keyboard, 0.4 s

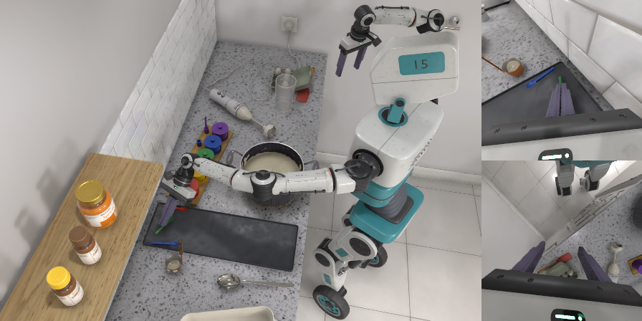R 438 1126 1412, -4 100 6, -86 -1 -50, 85. L -303 1381 834, -43 71 -56, -80 -1 60, 1. Base. Camera 2320, -1 77 63, 100 1 0

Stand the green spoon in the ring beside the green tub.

L> x1
